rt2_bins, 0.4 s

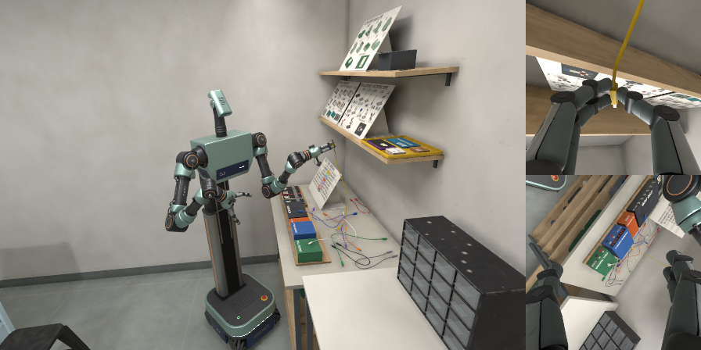R 363 -129 1166, 1 71 -70, -23 69 69, 126, tips 0 -75 146, 12 74 147, -12 74 147. L 489 443 1380, 38 90 22, -83 44 -35, 3, tips 0 11 145, 12 -9 146, -12 -9 146. Base. Camera 1375 -833 1800, -72 60 -35, 66 74 -8

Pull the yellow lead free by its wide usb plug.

0 128 128 128 128 128 128 0 128 128 128 128 128 128 128 128 128 126 126 162 132 146 132 255 128 128 128 128 128 128 128 128 128 128 128 128
